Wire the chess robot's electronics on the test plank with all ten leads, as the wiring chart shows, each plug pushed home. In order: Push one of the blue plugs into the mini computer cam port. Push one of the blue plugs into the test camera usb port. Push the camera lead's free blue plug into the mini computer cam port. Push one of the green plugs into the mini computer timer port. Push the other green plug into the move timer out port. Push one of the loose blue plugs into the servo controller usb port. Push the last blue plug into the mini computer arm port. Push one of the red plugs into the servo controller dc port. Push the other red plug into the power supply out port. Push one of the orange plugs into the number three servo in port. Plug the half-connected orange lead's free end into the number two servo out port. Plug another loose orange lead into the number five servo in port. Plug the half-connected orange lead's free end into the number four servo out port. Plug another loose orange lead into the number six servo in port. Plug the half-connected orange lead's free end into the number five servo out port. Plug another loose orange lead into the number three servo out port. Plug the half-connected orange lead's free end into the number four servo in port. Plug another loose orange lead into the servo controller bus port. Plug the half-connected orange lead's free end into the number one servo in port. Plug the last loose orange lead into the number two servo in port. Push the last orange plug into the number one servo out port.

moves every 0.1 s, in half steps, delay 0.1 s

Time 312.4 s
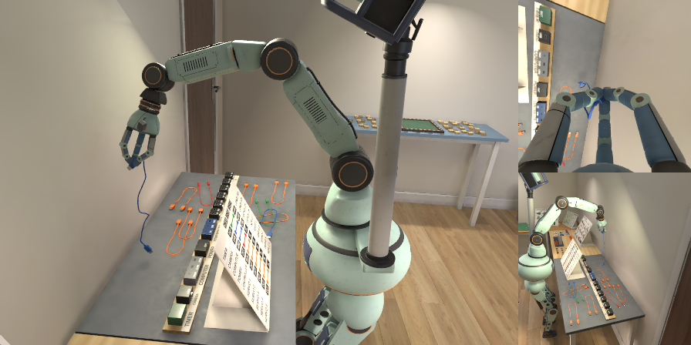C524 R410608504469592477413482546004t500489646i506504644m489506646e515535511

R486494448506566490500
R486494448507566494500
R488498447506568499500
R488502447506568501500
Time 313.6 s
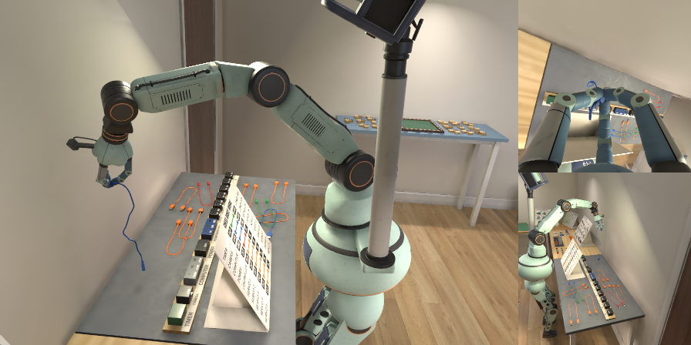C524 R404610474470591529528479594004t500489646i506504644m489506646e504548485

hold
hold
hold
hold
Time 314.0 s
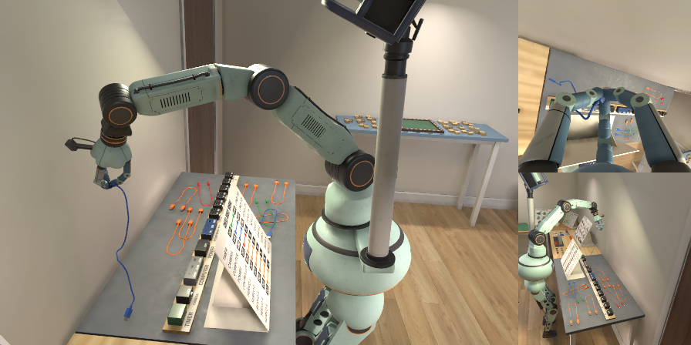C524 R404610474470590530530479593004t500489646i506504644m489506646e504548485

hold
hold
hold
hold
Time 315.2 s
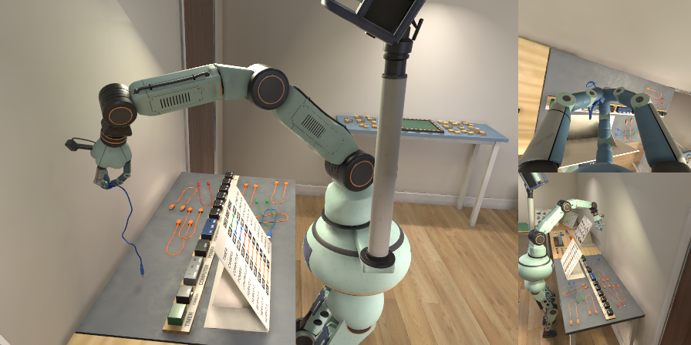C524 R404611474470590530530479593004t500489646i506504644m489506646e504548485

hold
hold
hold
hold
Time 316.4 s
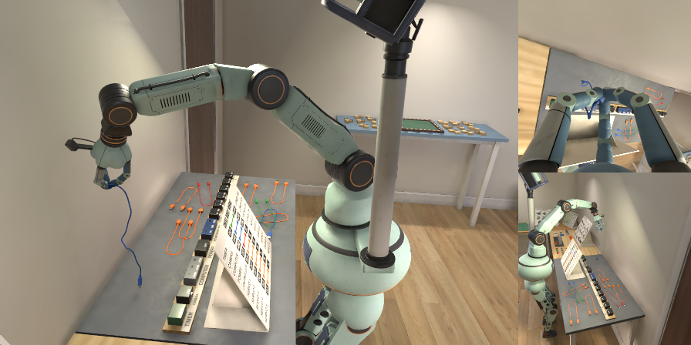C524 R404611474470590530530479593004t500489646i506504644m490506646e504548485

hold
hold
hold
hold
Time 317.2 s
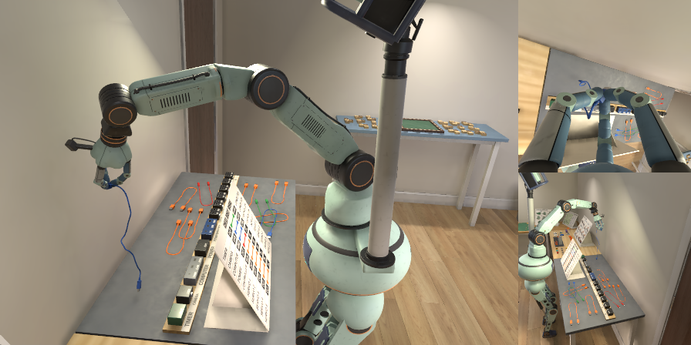C524 R404611474470590530530479593004t500489646i506504644m490506646e504548485

hold
hold
hold
hold
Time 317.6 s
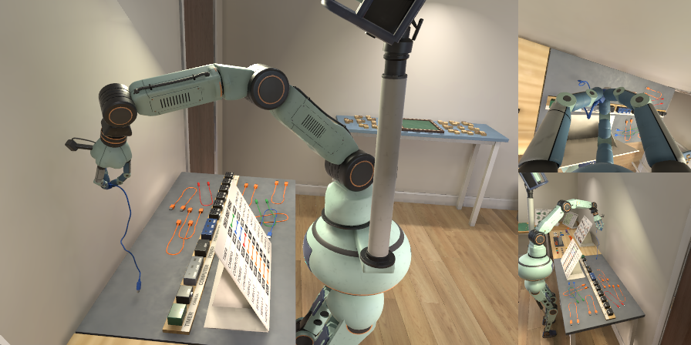C524 R404611474470590530530479593004t500489646i506504644m490506646e504548485

hold
hold
hold
hold
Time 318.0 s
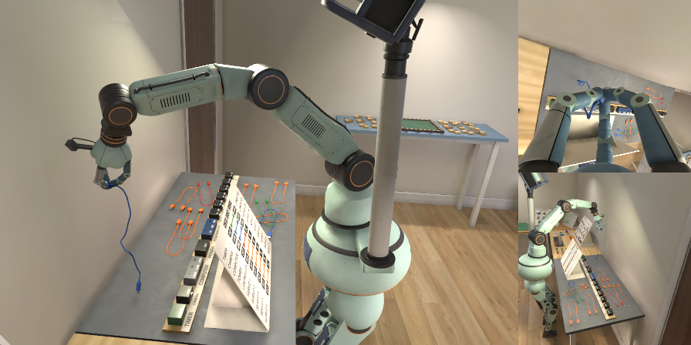C524 R404611474470590530530479593004t500489646i506504644m490506646e504548485

hold
hold
hold
hold
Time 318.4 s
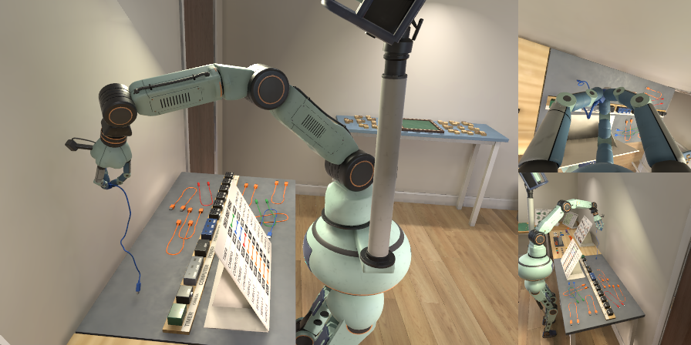C524 R404611474470590530530479593004t500489646i506504644m490506646e504548485

hold
hold
hold
R502518508500502498500
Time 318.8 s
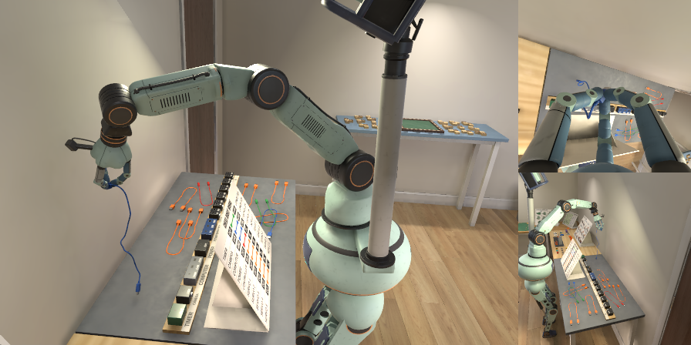C524 R404611474470590530530479593004t500489646i506504644m490506646e504548485

R503536520498504499500
R504544536498504499500
R508542552498504499500
R510540561498506499500
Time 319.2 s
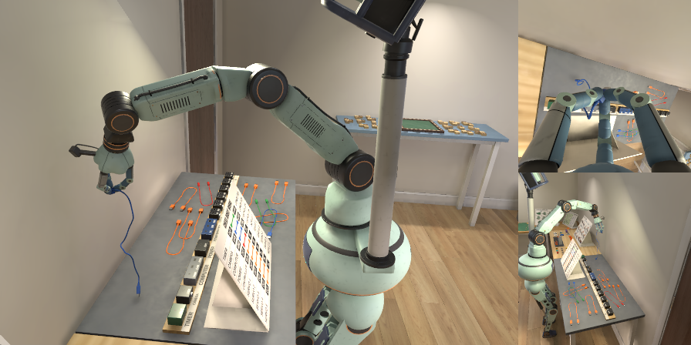C524 R404618480472591530532479593004t500489646i506504644m490506646e504547488

R511536563498506499500
R511538563498506499500
R511540563498506499500
R510542561498506499500
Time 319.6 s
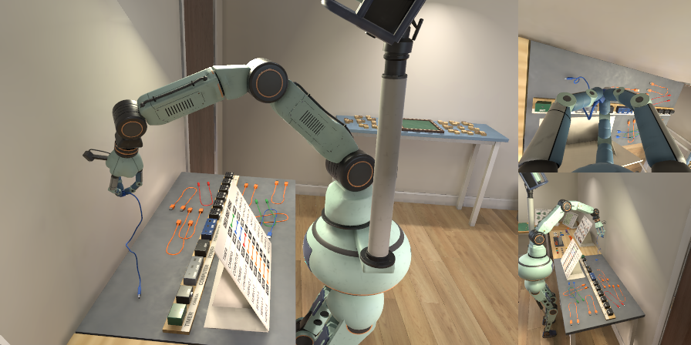C524 R407627494474592529536481591004t500489646i506504644m490506646e504545495

R510542559498506499500
R509544557497506497500
R509546555
R509550555498504499500
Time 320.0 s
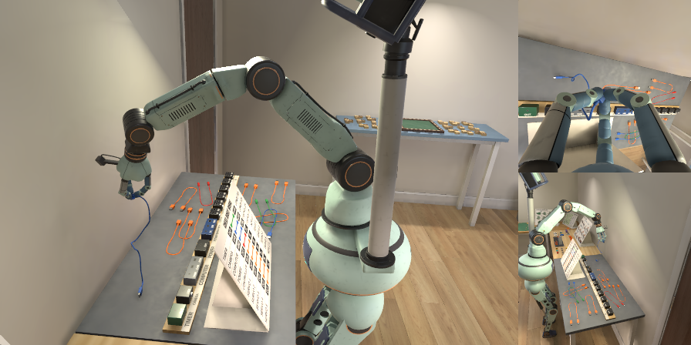C524 R409636506476593529539482590004t500489646i506504644m490506646e503546500

R510550553498506499500
R512552551498506499500
R513552548498506499500
R513554546500506498500
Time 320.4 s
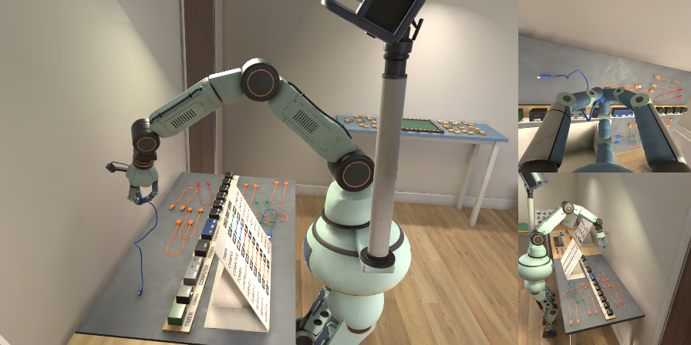C524 R411648518479594528542483589004t500489646i506504644m490506646e500548505

R513556546500506498500
R514558544498506499500
R516558543498506499500
R516558541498506499500
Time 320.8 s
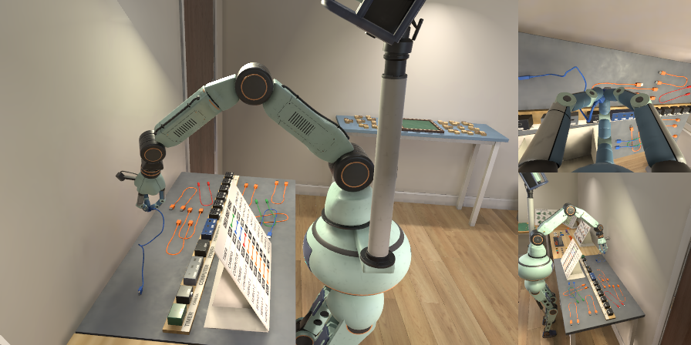C524 R414660528481594528546484587004t500489646i506504644m490506646e496553510

R518558541498506499500
R518560541
R519558537500504500500
R515548529500506498500
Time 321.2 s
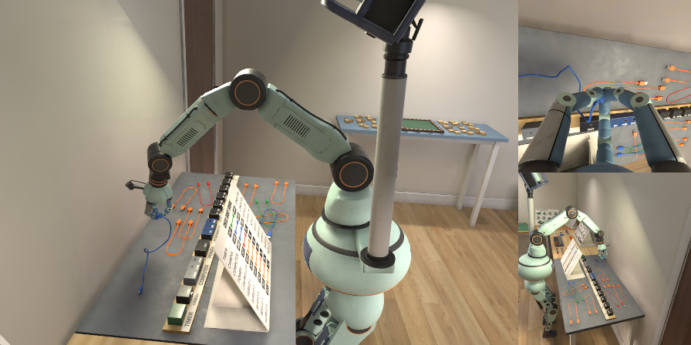C524 R418673537483595527549484586004t500489646i506504644m490506646e493558514

R513536522t499509495i500499500m508490494
R507520511
R503506503
hold
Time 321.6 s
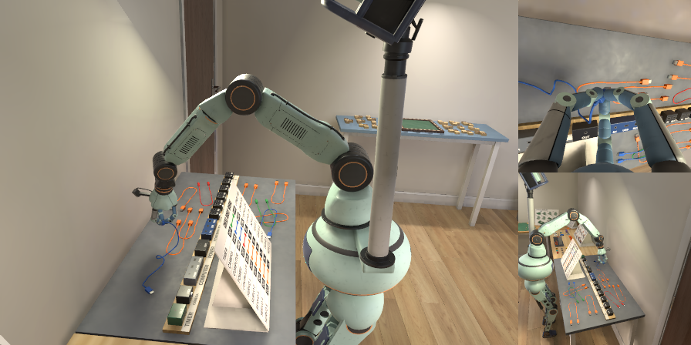C524 R420680541485595527551484584004t500489646i507504645m490506646e492561516

hold
hold
hold
R508488482494504501500
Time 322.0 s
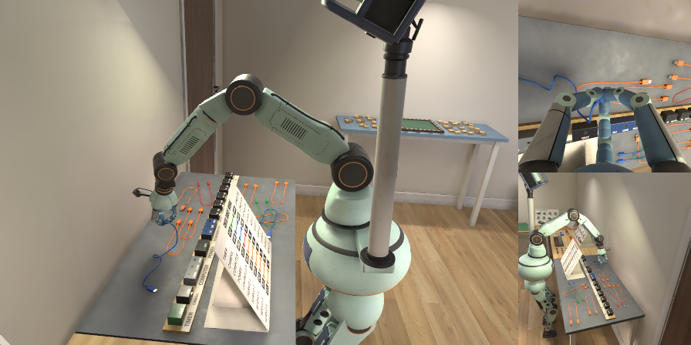C524 R420680541485595527551484584004t500489646i507504645m490506646e492561516

R519478459488508501500
R532478433478512501500
R540486415467516501500
R540488408459520499500
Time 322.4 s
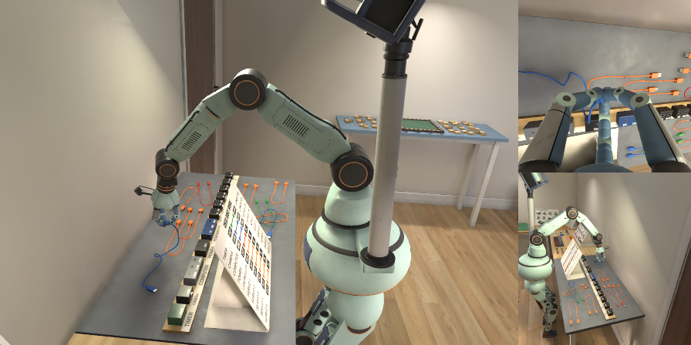C524 R425676530485597516557495582004t500489646i507504645m490506646e496554513

R542490408452524495500
R543496410449526491500
R543500410444526488500
R542504408443524486500
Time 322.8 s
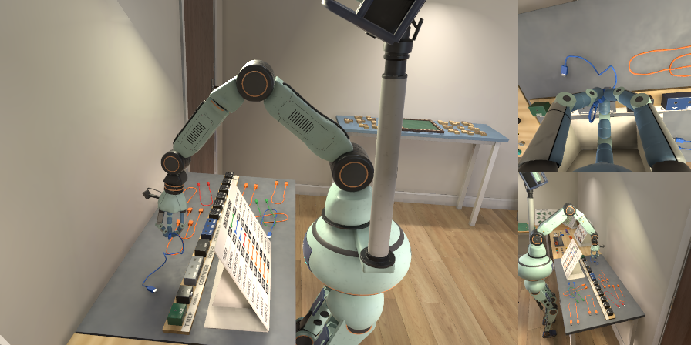C524 R434675508489598484571519568004t500489646i507504645m490506646e499550514

R540508408445524486500
R538512407449522483500
R538518407455520482500
R537530411461516484500
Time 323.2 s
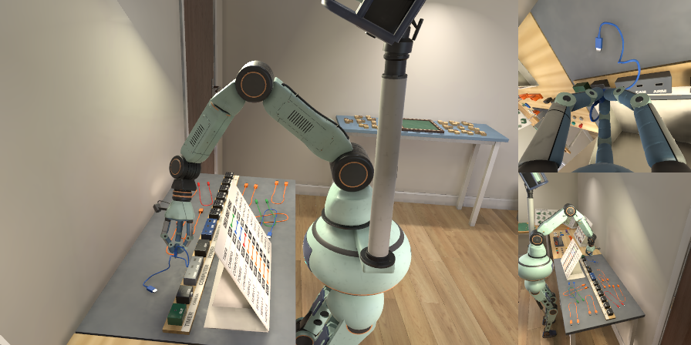C524 R443676488493587450583532545004t500489646i507504645m490506646e497553513

R533542422470514486500
R520552454482508492500
R509554484
R501534498
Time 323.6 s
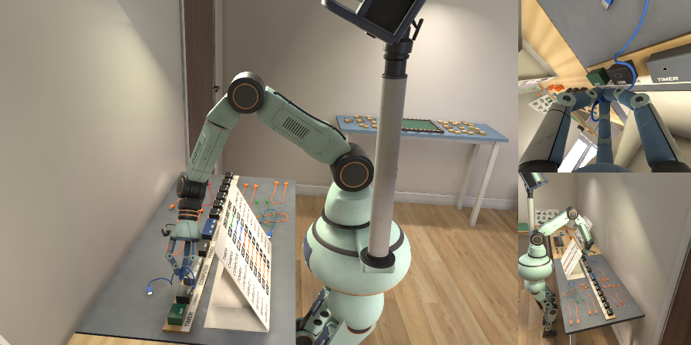C524 R448686474495577436589532532004t500489646i507504645m490506646e490562512

R500512500
hold
hold
hold
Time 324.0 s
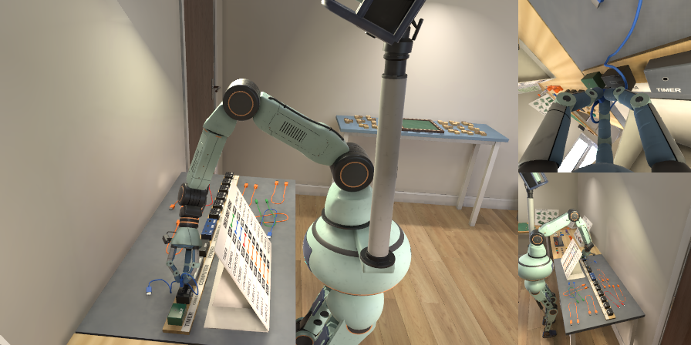C524 R448689474495577436589532532004t500489646i507504645m490506646e490563512

hold
hold
hold
hold
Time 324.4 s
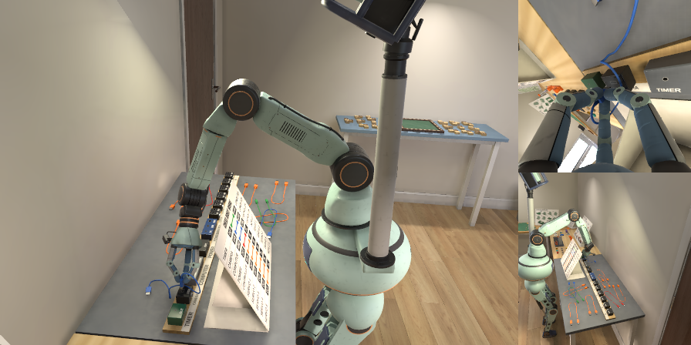C524 R448689474495577436589532532004t500489646i507504645m490506646e490563512

hold
hold
hold
R499506502510494500500
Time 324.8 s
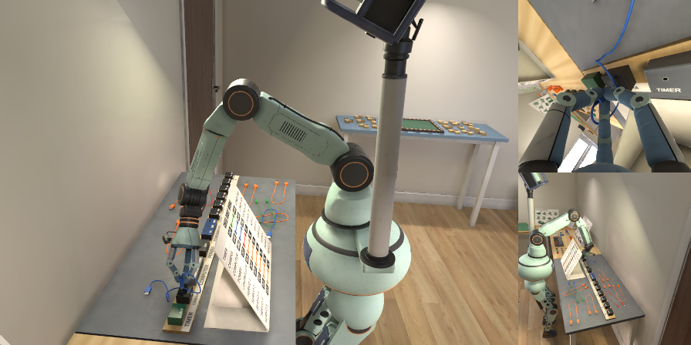C524 R448689474495577436589532532004t500489646i507504645m490506646e490563512

R499512504518490498500
R499510502514492499500
R500506500
hold
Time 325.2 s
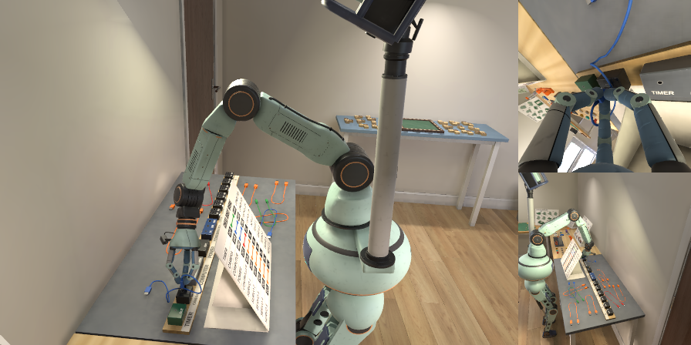C524 R448691474499582443587529539004t500489646i507504645m490506646e490563509

R500502500
hold
hold
R500502502
R499502506
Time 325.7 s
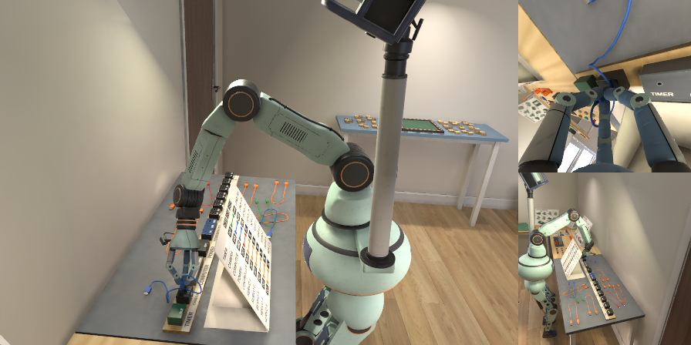C524 R448691475499582443587529539004t500489646i507504645m490506646e490563509

R501502514
R502500518
R503500522t499509495i499500499m510490493
R502500524
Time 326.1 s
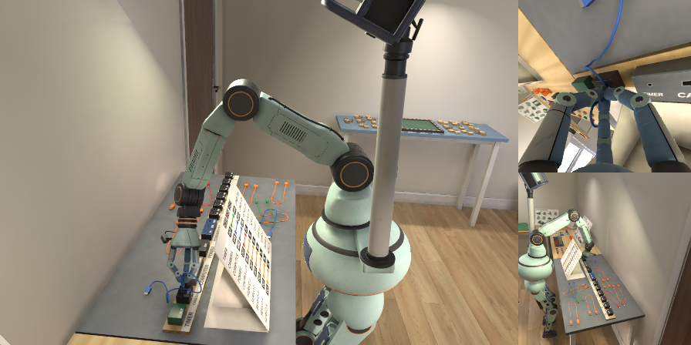C524 R448691478499582443587529539003t500490646i507504645m490505646e490563512

R501500520t499507497i498500499m508492495
R501500514
R500498502
R499496488t499508496m508491494
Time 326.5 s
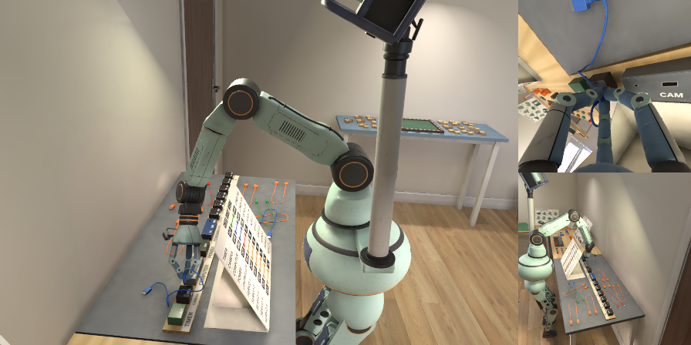C524 R449691481499582443587529539004t500489646i506504644m490506646e490563514

R498496476
R498498472
R498502474
R497504480
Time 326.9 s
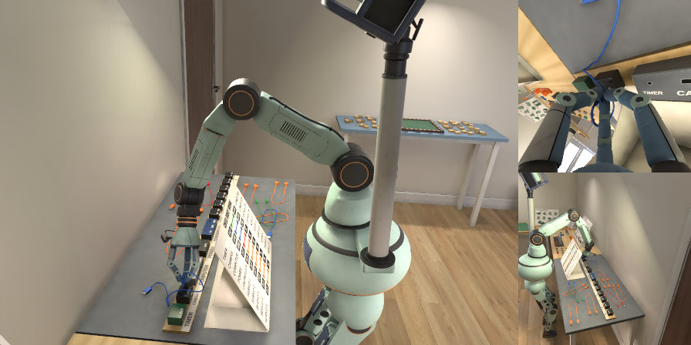C524 R448691476499582443587528539004t500489646i506504644m490506646e490563510

R499502488t499508496i500499500
hold
hold
hold
R500502500
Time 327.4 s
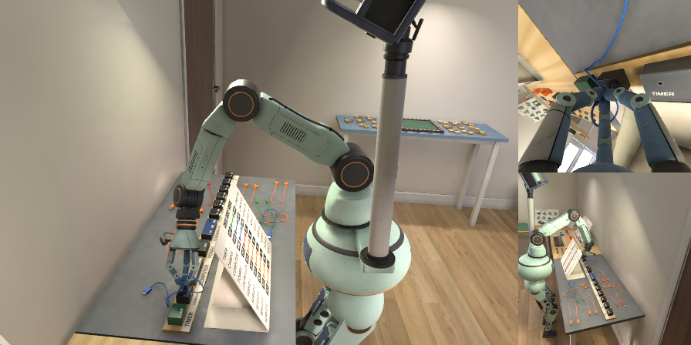C524 R448691474499582443587529539004t500489646i506504644m490506646e490563509

R500504500
R500504500
R500504500
hold
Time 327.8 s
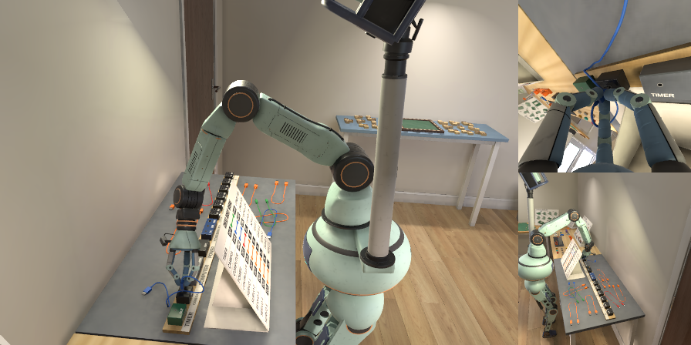C524 R448692474499582443587529539004t500489646i506504644m490506646e489564509

hold
hold
R500502500t499513492i495496496m514487489
R500504500t499515491i492495494m516485487
R500504500t499515491i492495495
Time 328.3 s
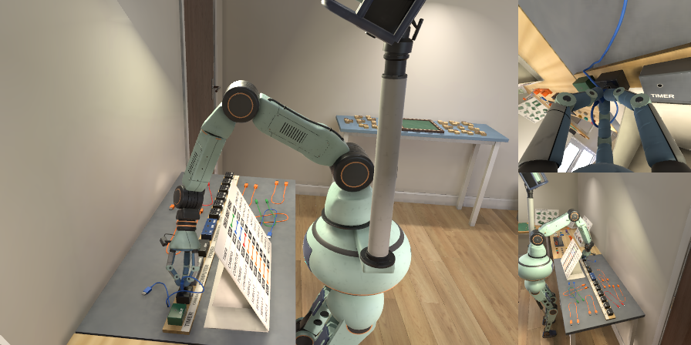C524 R448692474499582443587529539003t500489646i506503644m490506646e489564509

R500504500t499514492i493495496
Rt499514492i494496496m515485488
Rt499514492
Rt499514492
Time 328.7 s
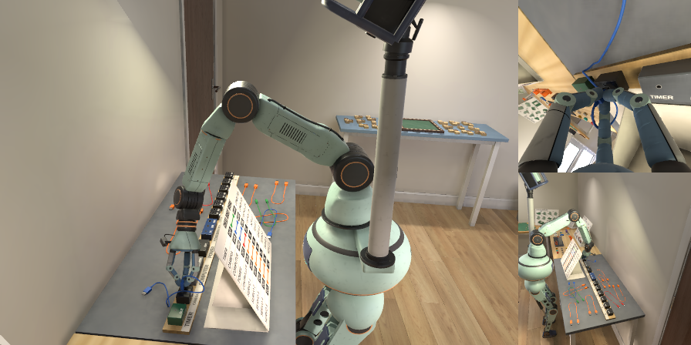C524 R448692474499582443587529539002t500489646i505503643m490506646e489564509

Rt499514492
Rt499518489i491494494m519483484
R501504498t499520488i488492492m522481481
R500506498t499521487i487492491m523481480
R500506498t498521487
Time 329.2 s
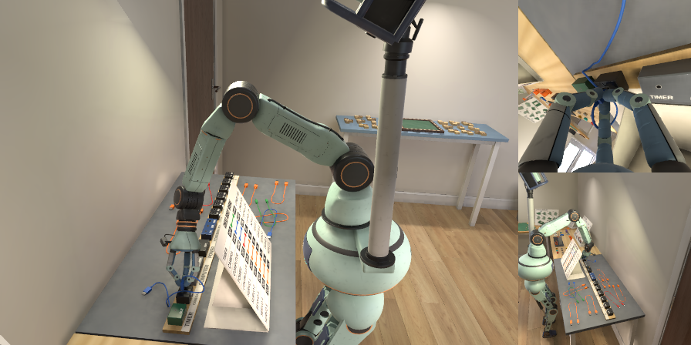C524 R448692474499582443587529539002t500490646i505503643m490505645e489565509

R501508498t498521487
R501508496t498520488i488493492m521481482
R501508496500500500500t498520488
Rt498520488
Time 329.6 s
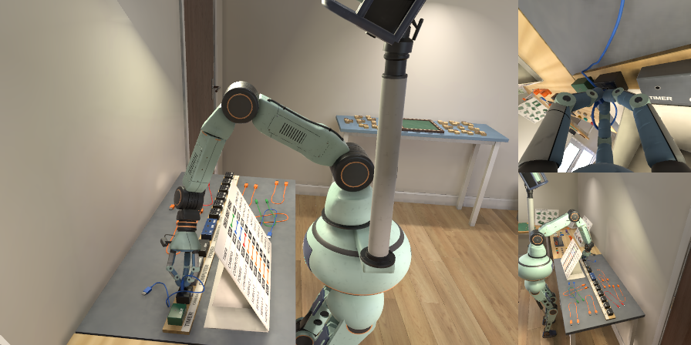C524 R448693475498582443587529539002t500490646i504503643m490505645e489565510

Rt498520488i489493492m521481481
Rt498520487
Rt498520488
Rt498522486i488493492m524480479
R501508494508500498500t498523486i487492491m524479478
R498506492514500497500t498522486
R498506492516498496500t498521486m523479479
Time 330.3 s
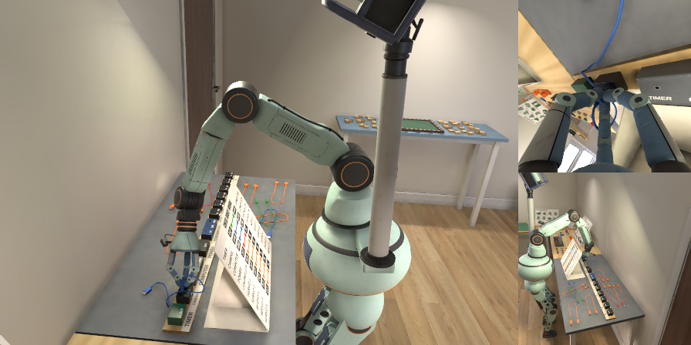C524 R448693475499584445588527540001t500490645i504503643m490505645e489564508

R498506492516498496500t498522486
R499508494512500497500t498521486
Rt500521487i480488483m526485480
R501512496
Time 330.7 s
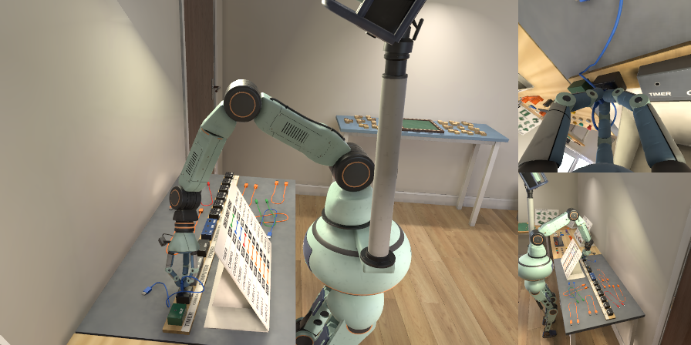C524 R448693474501588453588522542001t500490645i504503643m490505645e490562505

R501512496502500500500
hold
hold
R501510496502498500500t500522486i479487482m527483478
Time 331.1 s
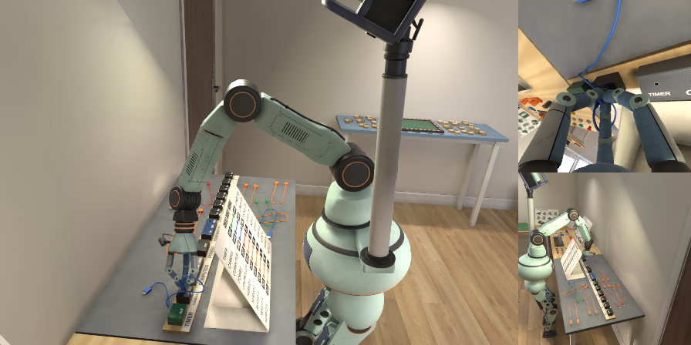C524 R448693474501588453588521542001t500490645i504503643m491507645e490563505

R501510496504498499500i479487481
R501512494506500499500
R501512494506500499500
R501512496
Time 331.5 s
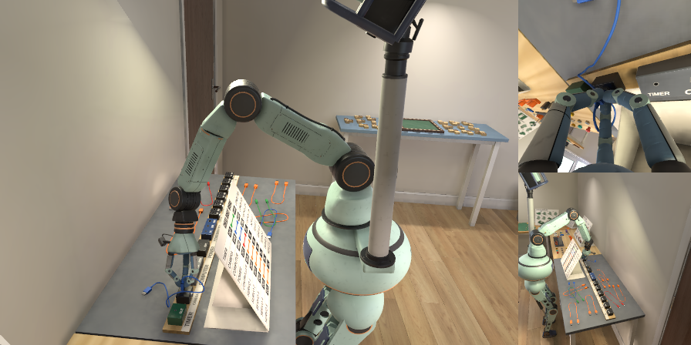C524 R448693474501590456588520543000t500491645i503503642m491507645e490562504

R501514496
hold
hold
R501512496504500499500
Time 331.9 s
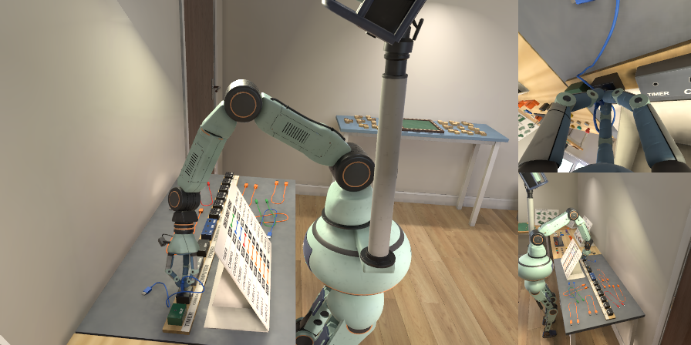C524 R448693474501590456588520543000t500491645i503503642m492507645e490562504

R501512496506500499500t500521487i480488483m526483479
R501512496508500500500
R501514496508498500500t500520488i481488484m525483480
hold
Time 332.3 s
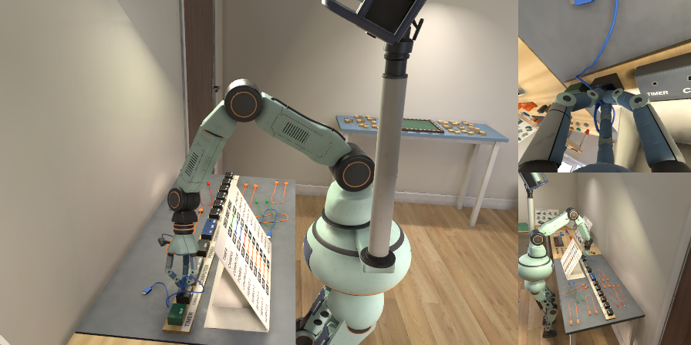C524 R448694474501592460588518543000t500491645i503503642m492508645e491562503

R501514496
hold
hold
R501512496t500517490i486491488m521485484
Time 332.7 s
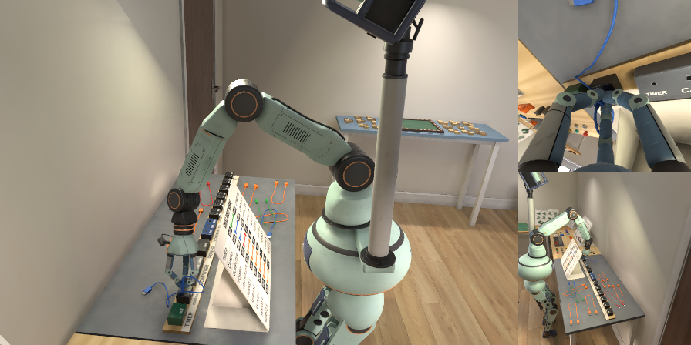C524 R448694475501592461588518544000t500491645i502502642m492508645e491562503

R501510496t500515492i488492491m519486487
R501508496t500513493i490493492m517487488
Rt500512494i491494494m516488490
R501508496t500511494i492495494m515489490
Ri493495495m514489491
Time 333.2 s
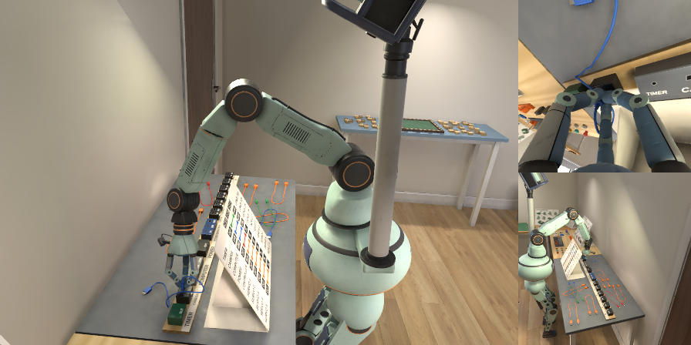C524 R448694474501592461588517544000t500491645i503502642m492508645e491562502

Rt500511495
Rt500510495m513489491
R500500500500500500500i494495495
hold
hold
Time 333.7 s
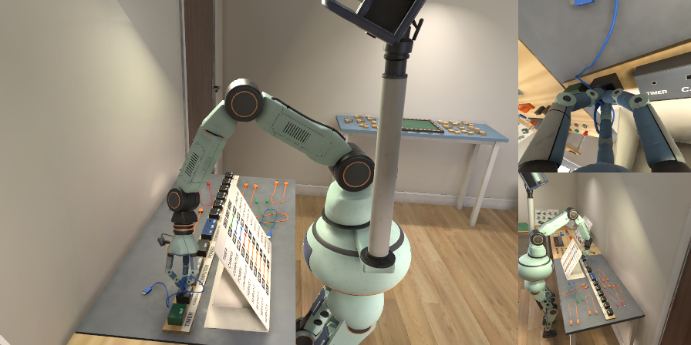C524 R448693474501592461588518544001t500490645i503502642m491508645e491561503

hold
hold
R500504498t500507496i497498498m509492494
R500508498502500500500t500498499i506503502m500497498
R501508498t500491501i513507504m492502501
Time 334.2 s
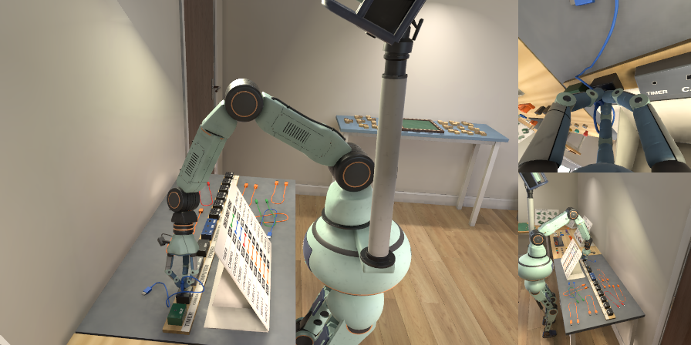C524 R448694474501592461588517544002t500490645i504503642m491508645e491561502

Rt500489502i515508505m491502502
Rt500490502i511506503m491503502
Rt500496501m496502501
Ri507503502
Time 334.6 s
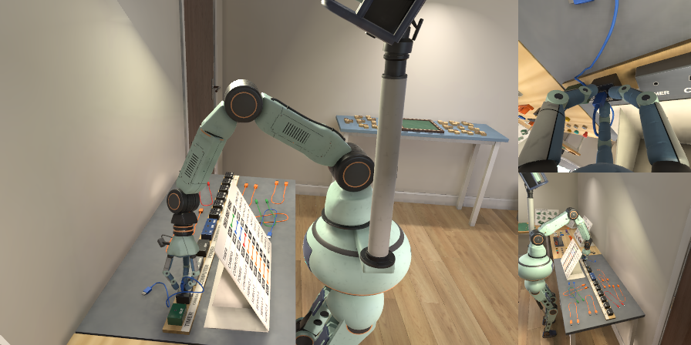C524 R448694474501592462588517544023t500478647i514508645m482510647e491562502

Rt500501500
R500494500502496500500i507504503
R498486499506492501500i508504503
R499478496515484505500
R501474494522472507500i500499500
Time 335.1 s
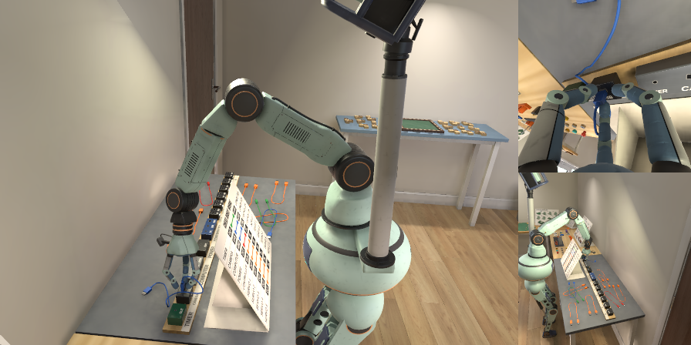C524 R448692474502594465586516549027t500479647i520512647m482511647e492559500

R500476490529464510500i497499500
R500482490533460511500i497498499
R500490490533460511500
R500494490531462509500
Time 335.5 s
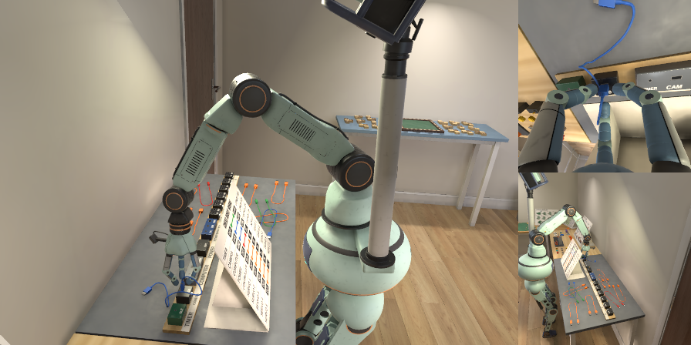C524 R448688473502599487569508572026t500479647i519511647m482511647e496555492

R500496492522474505500
hold
hold
Rt500505500i497499500m504498500
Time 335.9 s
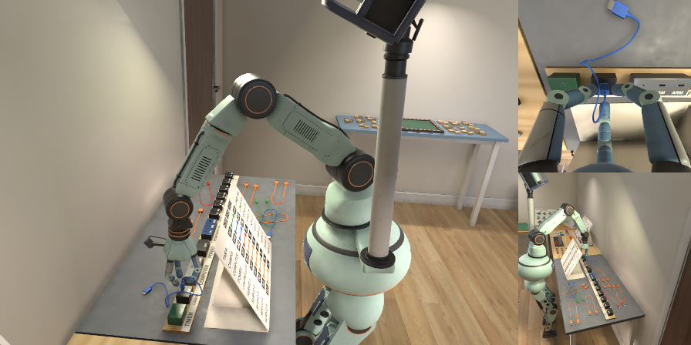C524 R448687472499600500557500582026t500479647i518510647m482511647e497555488

Rt500506500i496498500m505497500
R502502500t500506500i496498500
Rt500506500i495498500m505497500
R502502500i495498500
